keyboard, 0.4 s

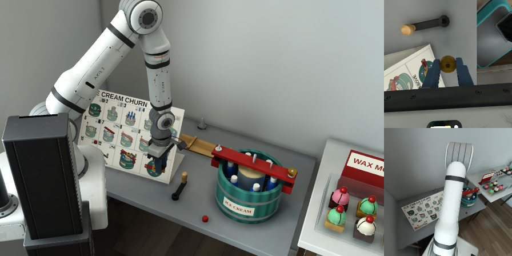R -55 979 1075, 0 100 0, -46 0 -89, 27. Base. Camera 1852, 4 59 80, 100 -6 0

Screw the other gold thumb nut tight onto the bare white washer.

> d75 r54 w15 q12 x4
